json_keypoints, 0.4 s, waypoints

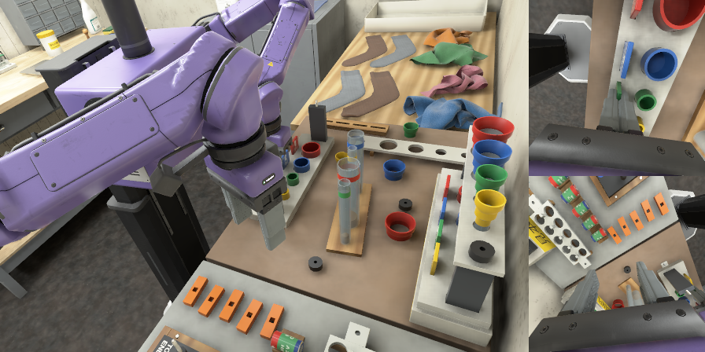R 412 -315 238, 0 0 -100, -87 50 0, 59. L 303 21 47, 0 0 -100, 99 -14 0, 5. Base. Camera 579 -599 583, -35 70 -63, 93 32 -16
{"right": {"points": [412.1, -315.4, 357.7, 446.8, -334.7, 237.7, 377.9, -295.1, 237.7]}, "left": {"points": [302.9, 20.4, 166.9, 315.4, 18.8, 46.9, 290.8, 22.2, 46.8]}, "base": [0.0, 0.0, 0.000]}

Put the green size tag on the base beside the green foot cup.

{"right": {"points": [412.2, -315.5, 357.6, 447.0, -334.8, 237.6, 378.0, -295.2, 237.6]}, "left": {"points": [303.0, 20.2, 166.7, 320.9, 17.9, 46.7, 285.4, 22.8, 46.7]}, "base": [0.1, 0.0, 0.000]}
